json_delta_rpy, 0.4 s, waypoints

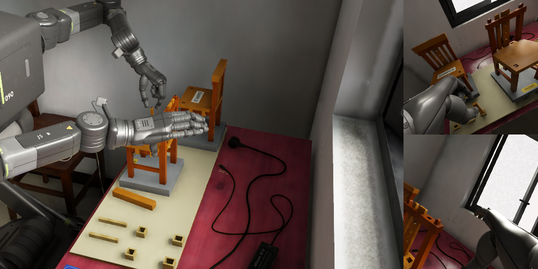R 594 -78 246, 49 48 -73, 72 24 65, 96, tips 15 -29 113, 21 122 113, 4 123 114, -13 123 111, -28 118 91. L 409 228 137, 5 -27 -96, -100 0 -5, 9, tips 15 -30 125, 15 -64 125, 7 -44 74, -10 -40 66, -21 -39 59. Base. Camera 830 -885 841, -18 80 -57, 97 25 5

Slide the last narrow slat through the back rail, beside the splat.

{"right": {"position": {"x": 0.0, "y": 0.3, "z": 0.1}, "rotation": {"roll": 0.1, "pitch": 0.0, "yaw": 0.0}, "thumb": {"thumb_x": -0.2, "thumb_y": -0.2, "thumb_z": -0.6}, "index": {"index_x": -0.1, "index_y": -0.1, "index_z": 0.1}, "middle": {"middle_x": 0.0, "middle_y": 0.0, "middle_z": -0.1}, "ring": {"ring_x": 0.0, "ring_y": 0.1, "ring_z": -0.1}, "little": {"little_x": 0.0, "little_y": 1.0, "little_z": -0.9}}, "left": {"position": {"x": 0.8, "y": -3.0, "z": -10.8}, "rotation": {"roll": 0.2, "pitch": -0.3, "yaw": 0.2}, "thumb": {"thumb_x": 0.0, "thumb_y": -0.5, "thumb_z": -0.1}, "index": {"index_x": -0.2, "index_y": -0.7, "index_z": 0.6}, "middle": {"middle_x": 0.0, "middle_y": 0.1, "middle_z": -0.6}, "ring": {"ring_x": -0.1, "ring_y": 0.5, "ring_z": -0.6}, "little": {"little_x": -0.5, "little_y": 0.0, "little_z": -0.4}}, "base": {"forward": -0.1, "left": 0.0, "turn_left": 0.0}}
